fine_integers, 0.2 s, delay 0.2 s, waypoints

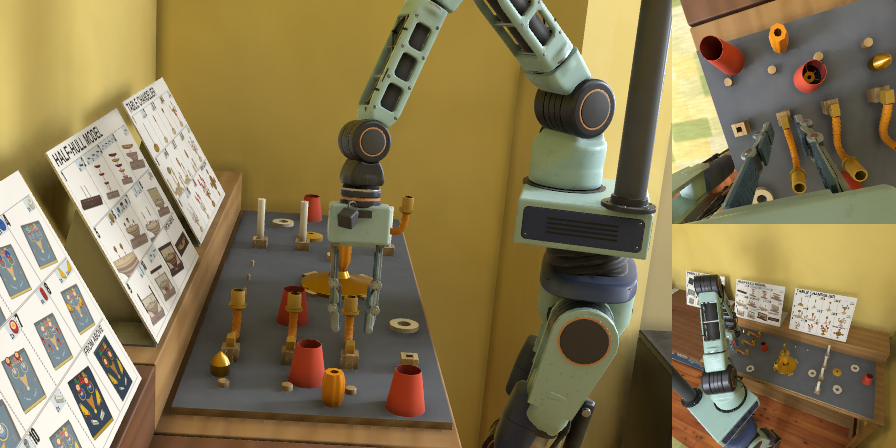R 323 376 890, -4 15 -99, 96 27 0, 38. Base. Camera 8 1759 1418, 24 -94 -26, -96 -26 6
32275,37587,89026,-18188,-24071,-1413,3808,0,0,0

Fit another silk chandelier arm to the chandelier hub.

32156,37604,86661,-18132,-24096,-1470,3805,-57,-15,0
